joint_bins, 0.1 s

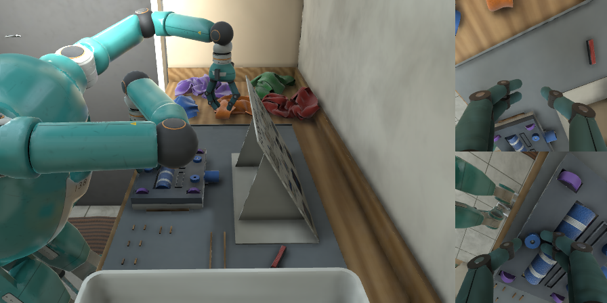R joints 110 19 -71 116 87 -95 86, 283 89 65, 0 0 -100, 84 54 0, 30, tips 0 -24 145, 12 23 147, -12 23 147. L joints 108 91 -78 102 -77 87 9, 497 359 134, 0 -1 -100, 89 -45 1, 30, tips 0 24 145, 12 -23 146, -12 -22 146. Torso joints 399. Base. Camera 490 -807 606, 2 87 -49, 100 -2 0

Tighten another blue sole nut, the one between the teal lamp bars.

129 128 127 127 128 128 83 62 128 128 128 128 128 128 128 128 128 128 128 128 128 128 128 128 60 128 128 128 128 128 128 128 128 128 128 128 128 128
